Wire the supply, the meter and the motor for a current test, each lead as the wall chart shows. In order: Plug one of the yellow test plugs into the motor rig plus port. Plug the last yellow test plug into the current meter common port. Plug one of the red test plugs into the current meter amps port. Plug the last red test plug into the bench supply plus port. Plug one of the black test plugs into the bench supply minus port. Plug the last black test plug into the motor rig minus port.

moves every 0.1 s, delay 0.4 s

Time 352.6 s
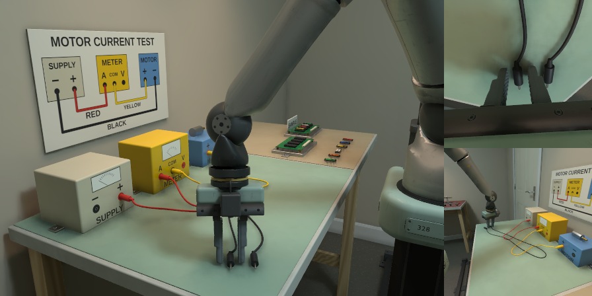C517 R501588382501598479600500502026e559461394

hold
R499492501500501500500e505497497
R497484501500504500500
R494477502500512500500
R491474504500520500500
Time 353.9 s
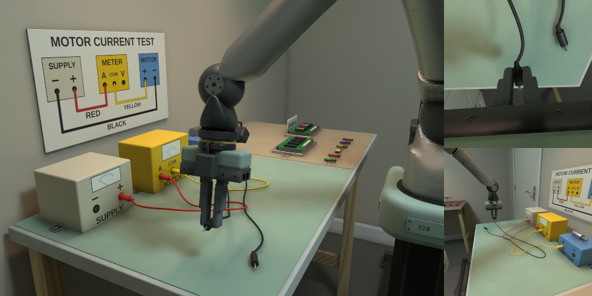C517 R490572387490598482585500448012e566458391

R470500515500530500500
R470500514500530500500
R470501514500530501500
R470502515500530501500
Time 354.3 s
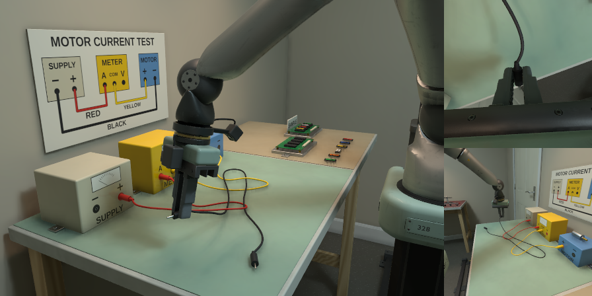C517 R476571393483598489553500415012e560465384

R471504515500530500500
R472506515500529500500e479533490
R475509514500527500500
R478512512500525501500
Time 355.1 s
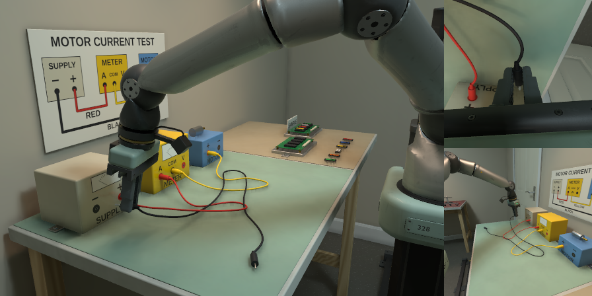C517 R451575406481598507467500406012e543490376

R494501503
hold
R500500500
hold
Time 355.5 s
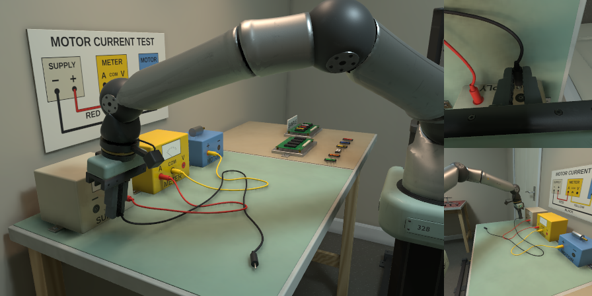C517 R443580410482598510451500413012e537498380

R499500501
R497499502
R495500503
R495500503
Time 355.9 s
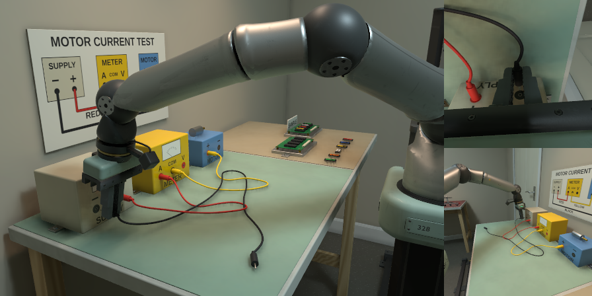C517 R442580411482598510451500413012e536498380

R495500502
R495500503
R494500504500500501500
R493500504
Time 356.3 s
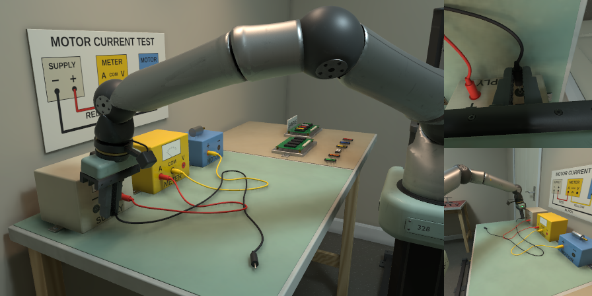C517 R441580412482598510451500413012e535499382

R492499504501500501500
R491499505
R491499505
R491499505
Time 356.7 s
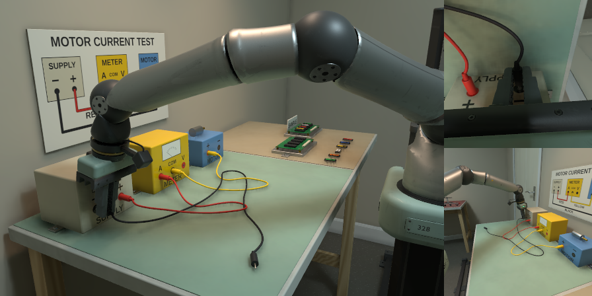C517 R439580413482598510451500413012e533500384

hold
hold
R498499501
R500499500500500502500
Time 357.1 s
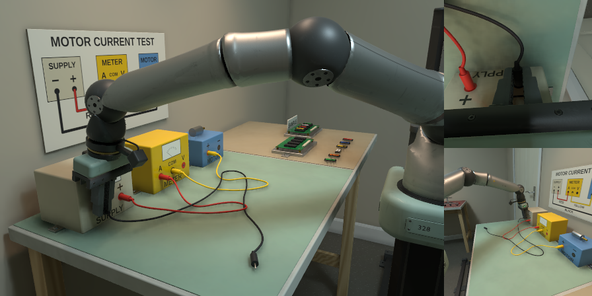C517 R437580414483598510451501413012e532502385

R501499500500500501500
hold
hold
R501499500500500500514
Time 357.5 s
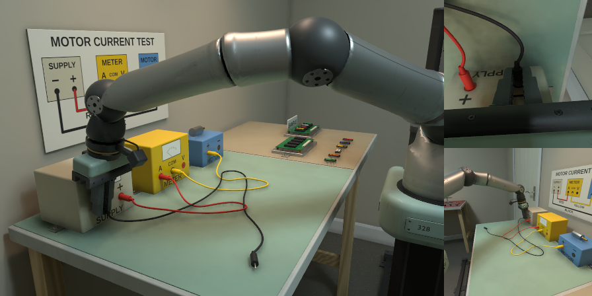C517 R437580414482598510451500413012e532501385

hold
hold
hold
R501496499
R504489498
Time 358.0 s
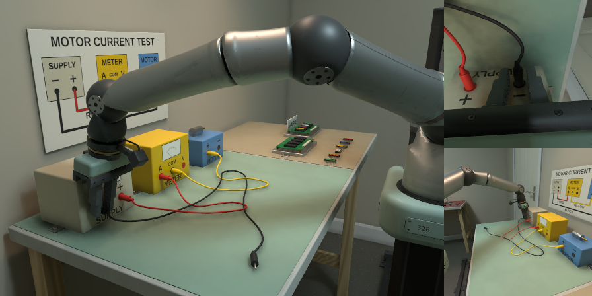C517 R437580414482598510452500413026e533501385

R511481494500497500500
R519474490500491500500e519475487
R526474487500483500500
R530482486500475499500
R532490485501471499500
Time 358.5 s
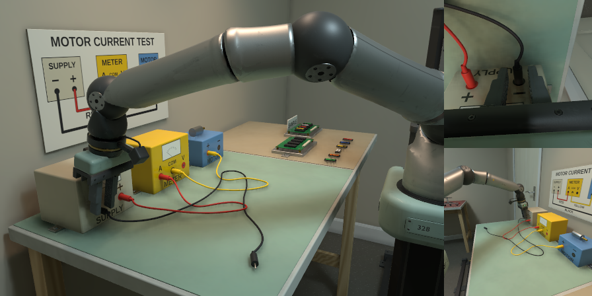C517 R438577413482598510452500412026e535497383

R534496484501470500500
R535499484500469500500
R535501485500469499500
R535501484500469499500e521475509
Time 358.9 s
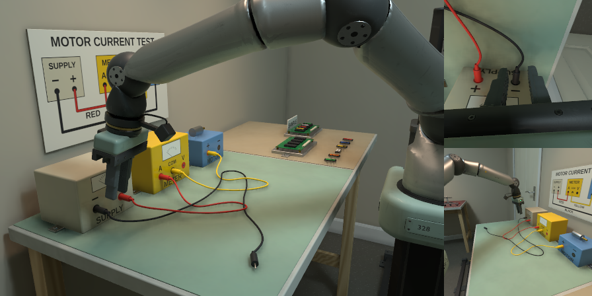C517 R450567408480598504480500402026e547482380

R535501484500469500500
R535501484500470500500
R536501485500470499500
R536501485500469499500
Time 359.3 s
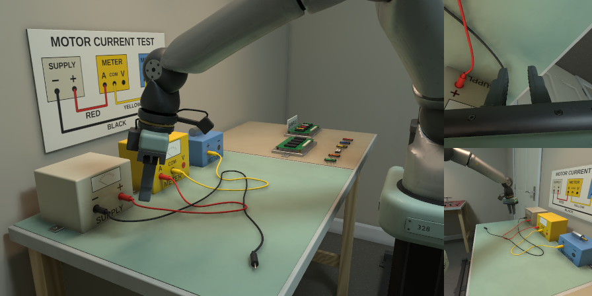C517 R466567401480598494527500404026e557468384

R536501486500469500500
R536502485500470500500
R535503485500470499500
R534506486501470499500e511492506
